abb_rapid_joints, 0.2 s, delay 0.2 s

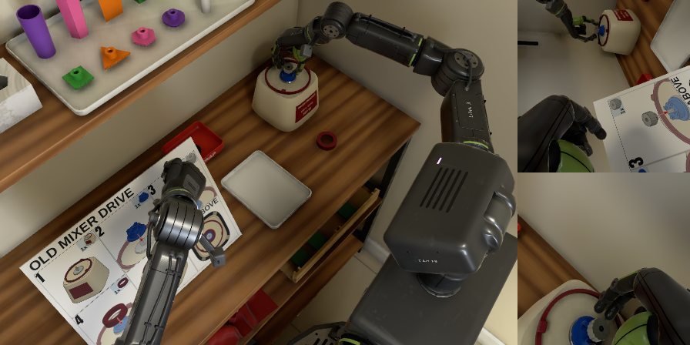R joints 89 65 -83 79 81 -59 12, 587 -432 167, 1 0 -100, 100 5 1, 34, tips 15 22 124, 24 71 125, 6 72 126, -10 40 66, -22 40 59. L joints 92 48 -69 116 76 -61 -28, 512 93 295, 69 5 -72, -8 100 0, 30, tips 15 -15 124, 15 -78 126, 7 -43 74, -10 -40 66, -21 -39 60. Torso joints 433. Base. Camera 75 408 1144, 32 -45 -84, -80 -60 1
T_ROB_R: MoveAbsJ [89.2,65.2,-83.0,78.5,81.1,-59.2,11.7], vmax, fine, tool0;
T_ROB_R: g_MoveTo 34.3;
T_ROB_R: Set_thumb [14.5,22.1,124.2];
T_ROB_R: Set_index [23.5,71.1,125.4];
T_ROB_R: Set_middle [5.9,71.7,125.6];
T_ROB_R: Set_ring [-9.7,40.1,66.0];
T_ROB_R: Set_little [-21.6,39.6,58.7];
T_ROB_L: MoveAbsJ [91.7,47.6,-68.8,115.8,75.6,-60.6,-27.8], vmax, fine, tool0;
T_ROB_L: g_MoveTo 30.5;
T_ROB_L: Set_thumb [14.9,-15.2,124.0];
T_ROB_L: Set_index [14.6,-78.1,125.5];
T_ROB_L: Set_middle [6.7,-43.2,73.9];
T_ROB_L: Set_ring [-9.7,-40.5,66.4];
T_ROB_L: Set_little [-21.5,-39.3,59.8];
Set_torso [433.3];
Set_base [0.0,0.0,0.0];

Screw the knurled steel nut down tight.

T_ROB_R: MoveAbsJ [85.4,57.5,-74.1,54.9,108.2,-71.8,-48.0], vmax, fine, tool0;
T_ROB_R: g_MoveTo 34.4;
T_ROB_R: Set_thumb [15.0,21.6,124.2];
T_ROB_R: Set_index [23.5,71.6,125.5];
T_ROB_R: Set_ring [-10.0,40.0,65.7];
T_ROB_R: Set_little [-20.7,38.7,60.0];
T_ROB_L: g_MoveTo 30.4;
T_ROB_L: Set_index [14.6,-78.1,125.6];
T_ROB_L: Set_middle [6.7,-43.2,74.0];
T_ROB_L: Set_ring [-9.7,-40.6,66.4];
T_ROB_L: Set_little [-21.3,-39.1,59.2];
